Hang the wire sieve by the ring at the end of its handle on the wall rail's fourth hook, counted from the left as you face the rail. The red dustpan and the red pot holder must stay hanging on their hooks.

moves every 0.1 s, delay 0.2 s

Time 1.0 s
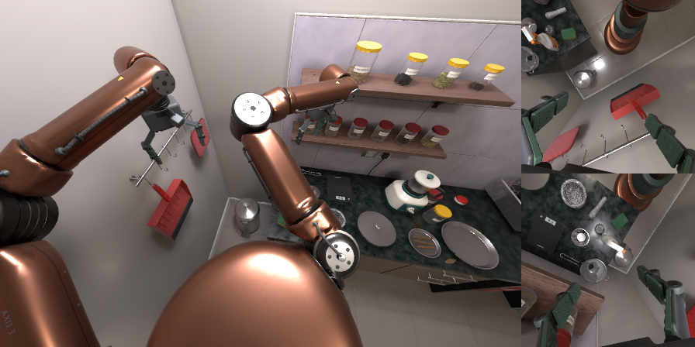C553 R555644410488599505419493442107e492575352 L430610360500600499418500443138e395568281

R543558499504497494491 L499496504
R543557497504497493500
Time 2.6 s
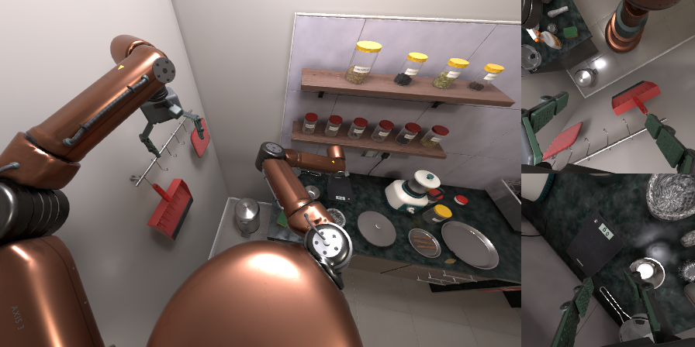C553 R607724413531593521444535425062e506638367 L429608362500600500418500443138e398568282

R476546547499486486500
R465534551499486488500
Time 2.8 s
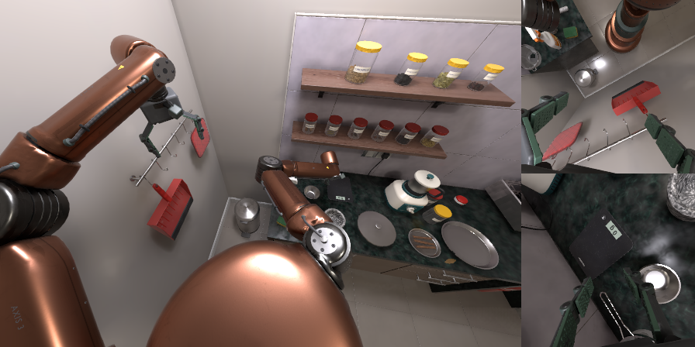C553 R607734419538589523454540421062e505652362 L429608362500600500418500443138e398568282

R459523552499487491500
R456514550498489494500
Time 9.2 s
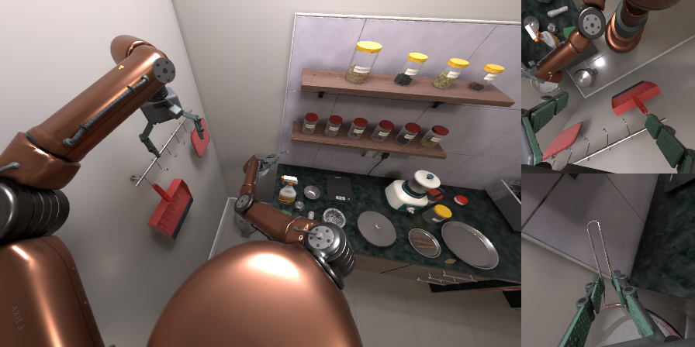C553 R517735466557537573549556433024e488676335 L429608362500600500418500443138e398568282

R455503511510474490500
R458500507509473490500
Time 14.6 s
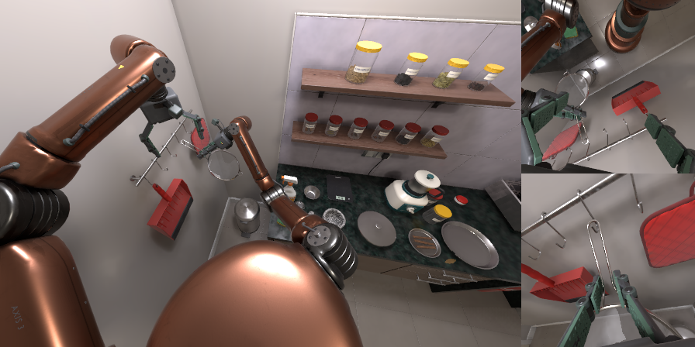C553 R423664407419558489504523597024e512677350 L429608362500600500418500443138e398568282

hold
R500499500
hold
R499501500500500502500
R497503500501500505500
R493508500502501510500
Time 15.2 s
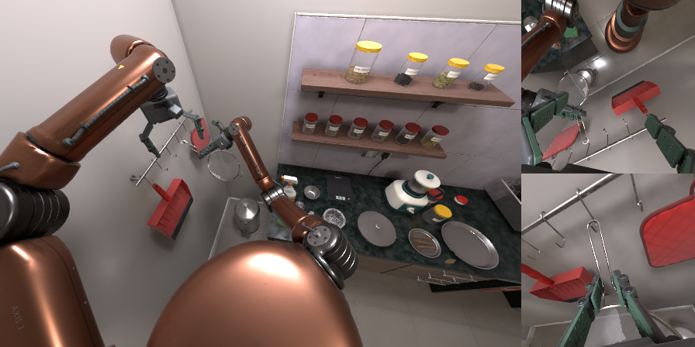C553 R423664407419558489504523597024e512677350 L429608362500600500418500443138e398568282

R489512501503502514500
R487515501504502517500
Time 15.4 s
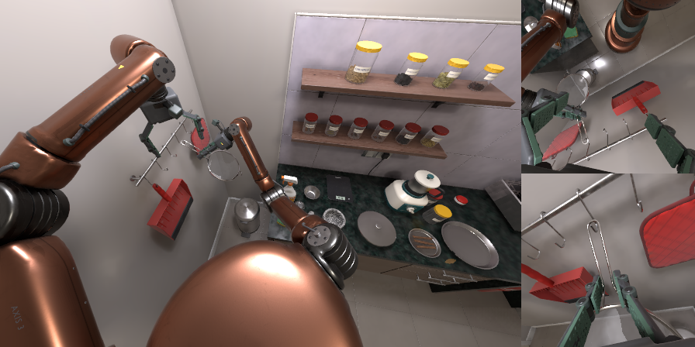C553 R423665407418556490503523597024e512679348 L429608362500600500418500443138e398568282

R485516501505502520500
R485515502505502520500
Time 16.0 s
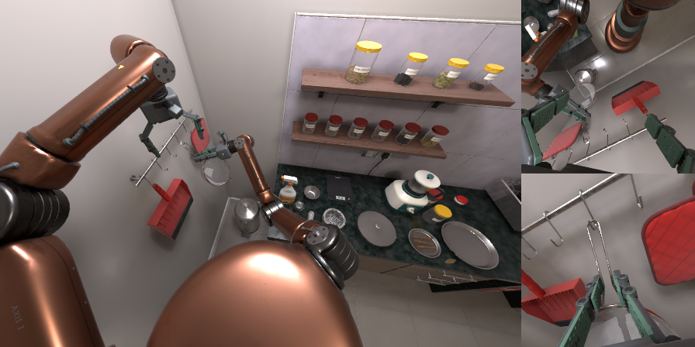C553 R415672408404527495500516599024e511691335 L429608362500600500418500443138e398568282

R481510504505502520500
R482509504505503519500
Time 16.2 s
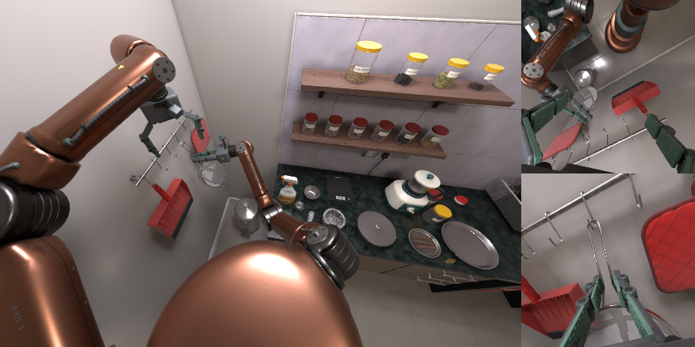C553 R412674409401516497499513599024e510693331 L429608362500600500418500443138e398568282

R483508504505503518500
R486506502504502515500
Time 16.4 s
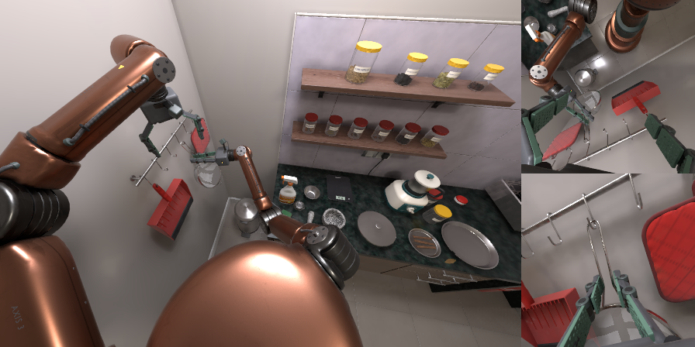C553 R409676410400504499499510600024e508694329 L429608362500600500418500443138e398568282

R490503501503501510500
R495501500501501505500
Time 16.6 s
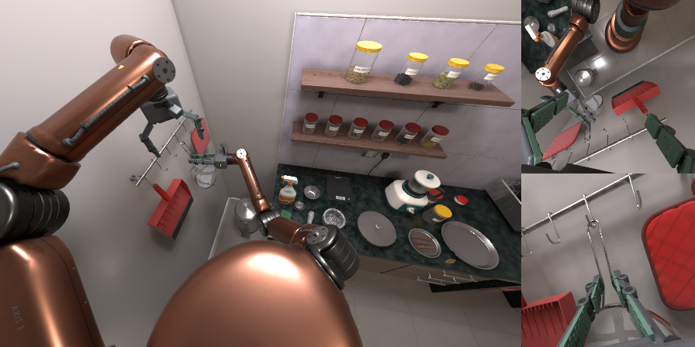C553 R406677410400493500500507600024e506693328 L429608362500600500418500443138e398568282

hold
R500500500
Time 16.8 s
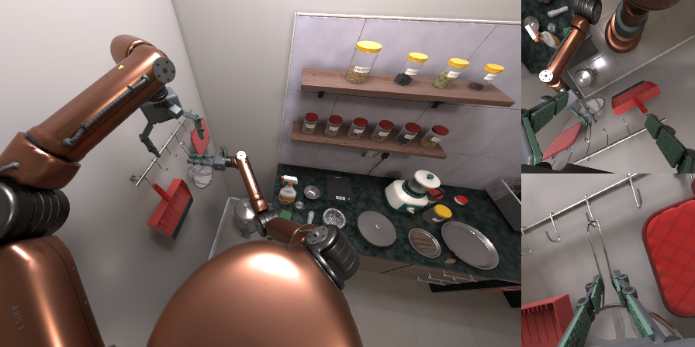C553 R405678411401487501500505600024e505693328 L429608362500600500418500443138e398568282

hold
hold
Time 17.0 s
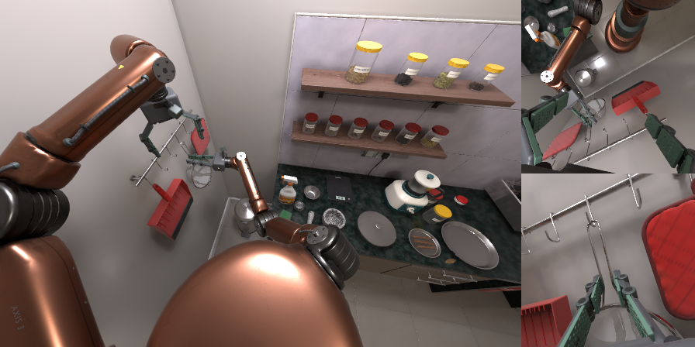C553 R404678411401487501500506600024e505693327 L429608362500600500418500443138e398568282

hold
R500499499500500501540
R500499499500500501540
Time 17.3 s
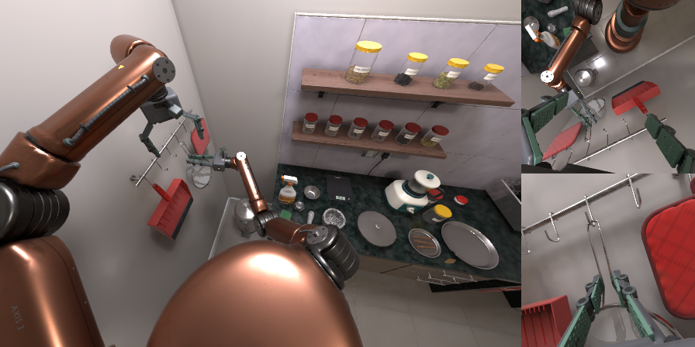C553 R404678411401487501500506600024e505693327 L429608362500600500418500443138e398568282

R500499499500500501540
R500500499500500500540
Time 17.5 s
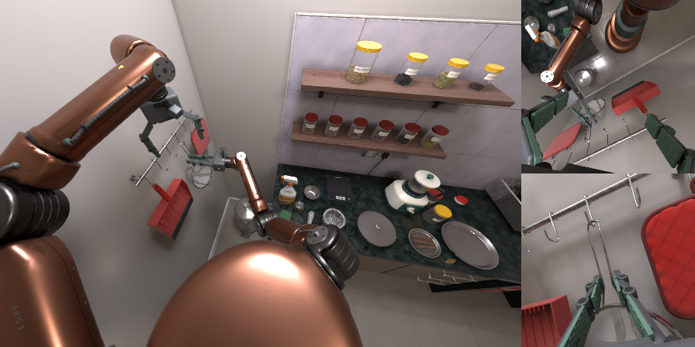C553 R404678411401486501500506600026e505693327 L429608362500600500418500443138e398568282

R500500500500500500534
hold
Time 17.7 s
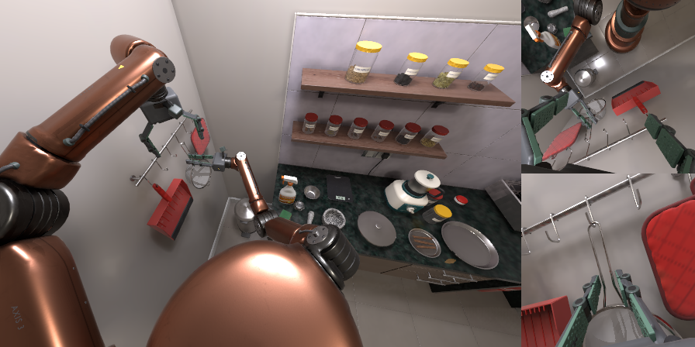C553 R404678411401486501500506600040e505693327 L429608362500600500418500443138e398568282

hold
hold
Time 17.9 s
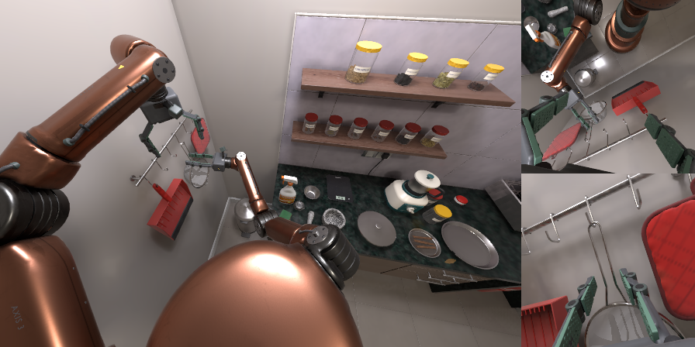C553 R404678411401486501500506600058e505693327 L429608362500600500418500443138e398568282

hold
R500500499
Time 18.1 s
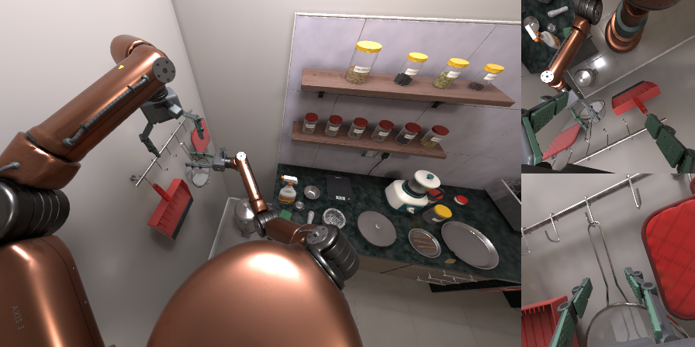C553 R404678411401486501500506600070e505693327 L429608362500600500418500443138e398568282

R503500499
R508500499
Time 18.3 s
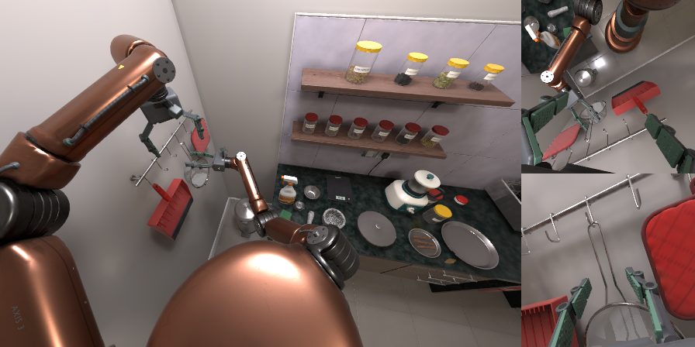C553 R404678411401486501500506600070e505693327 L429608362500600500418500443138e398568282

R517501499
R529501500
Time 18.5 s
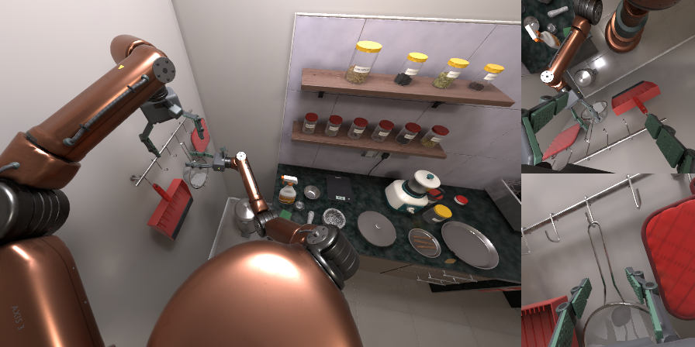C553 R405678411401486501500506600070e505694327 L429608362500600500418500443138e398568282

R541501500
R551501500
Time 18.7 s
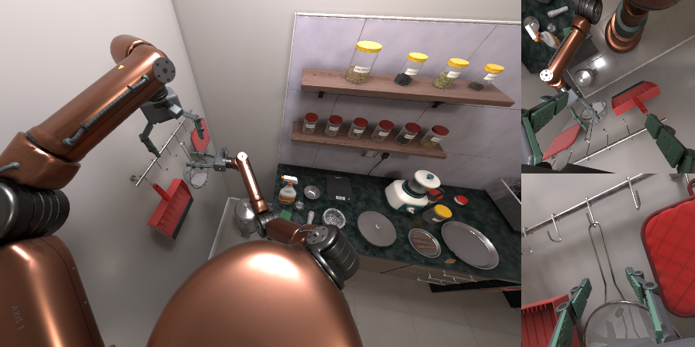C553 R407678411401486501500506600070e507695326 L429608362500600500418500443138e398568282

R554502499500499500500
R552502498
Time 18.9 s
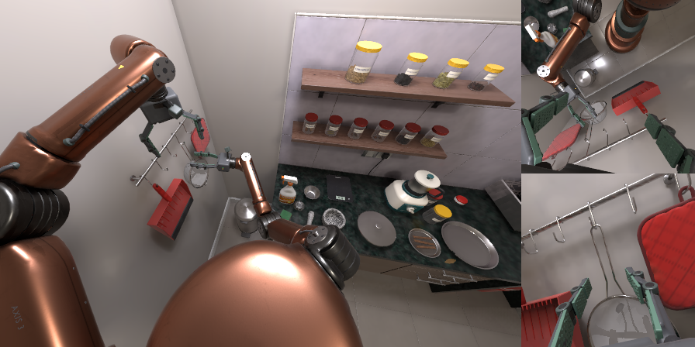C553 R414679411401486502501506600070e512697325 L429608362500600500418500443138e398568282

R543502499
R531501499
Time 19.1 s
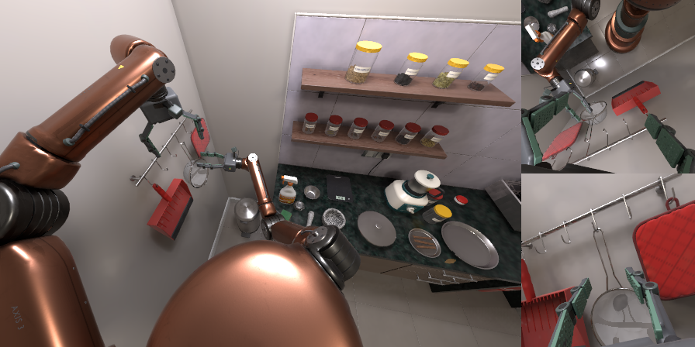C553 R423679411401486501501506600070e516700324 L429608362500600500418500443138e398568282

R519500499
hold
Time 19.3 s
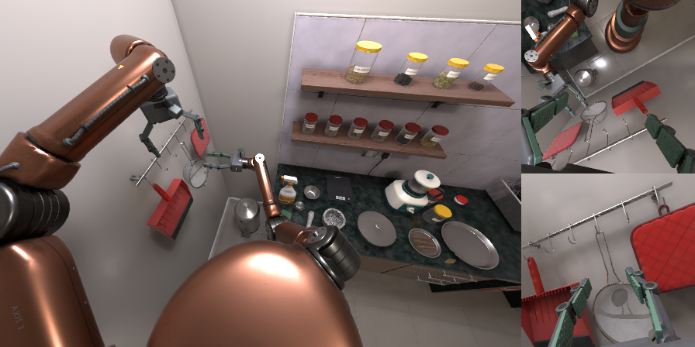C553 R431679411401486501500506600070e520701324 L429608362500600500418500443138e398568282

hold
hold
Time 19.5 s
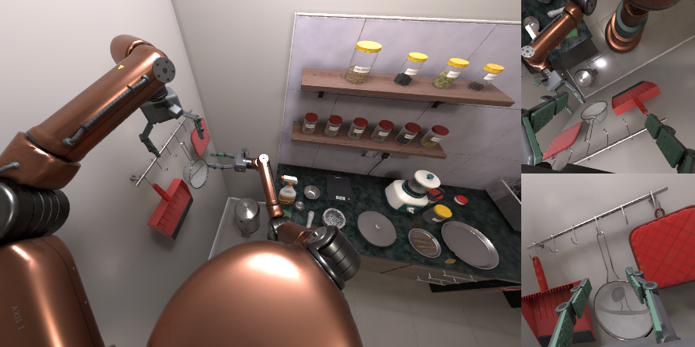C553 R434679410401486501500506600070e521701323 L429608362500600500418500443138e398568282

hold
hold
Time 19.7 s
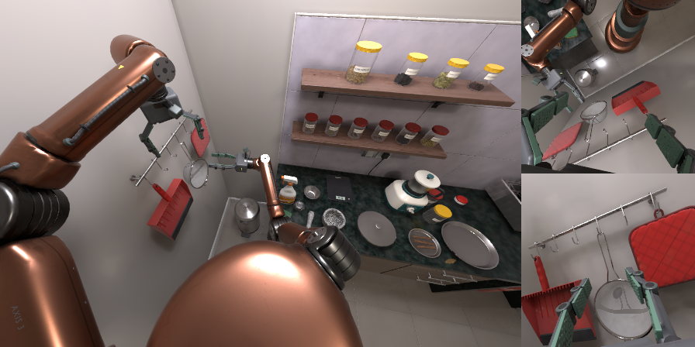C553 R434679410401486501500506600070e521701324 L429608362500600500418500443138e398568282

hold
hold
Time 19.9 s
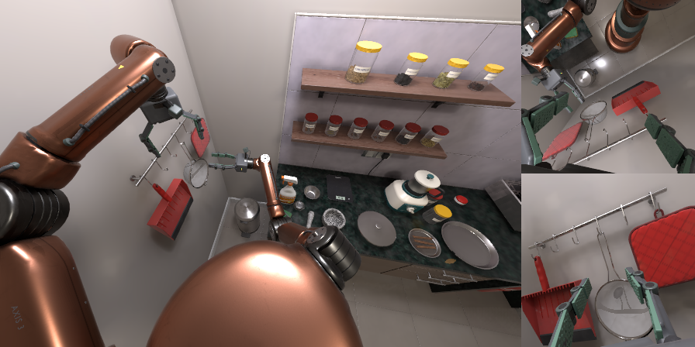C553 R434679410401486501500506600070e521701324 L429608362500600500418500443138e398568282

hold
hold
hold
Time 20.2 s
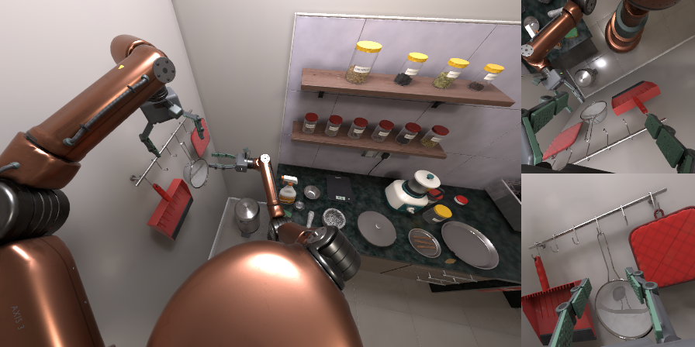C553 R434679410401486501500506600070e521701324 L429608362500600500418500443138e398568282

hold
hold
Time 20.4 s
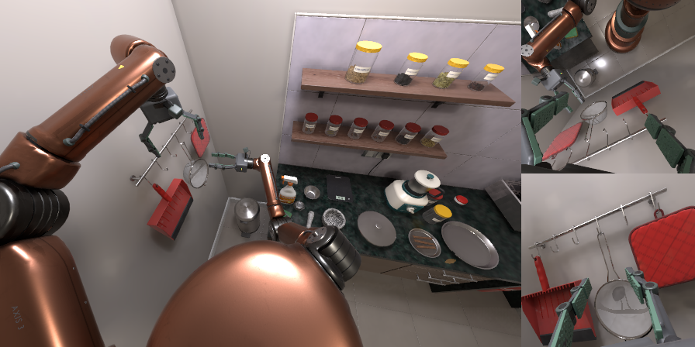C553 R434679410401486501500506600070e521701324 L429608362500600500418500443138e398568282

hold
hold
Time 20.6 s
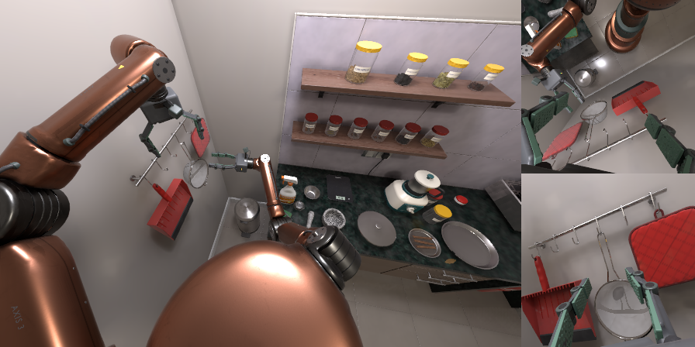C553 R434679410401486501500506600070e521701324 L429608362500600500418500443138e398568282

hold
hold
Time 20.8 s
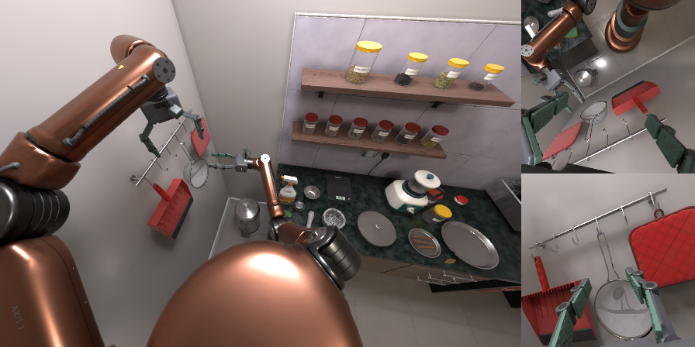C553 R434679410401486501500506600070e521701324 L429608362500600500418500443138e398568282

hold
hold
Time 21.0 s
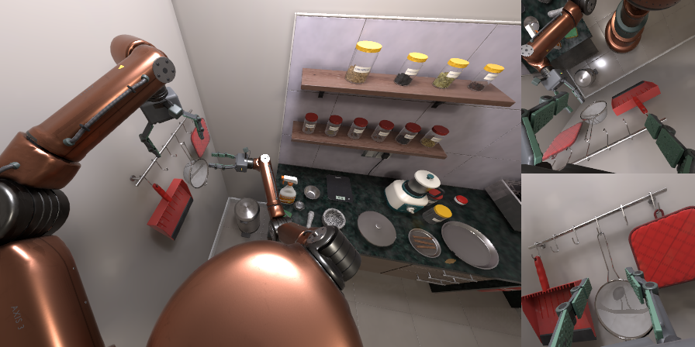C553 R434679410401486501500506600070e521701324 L429608362500600500418500443138e398568282

done
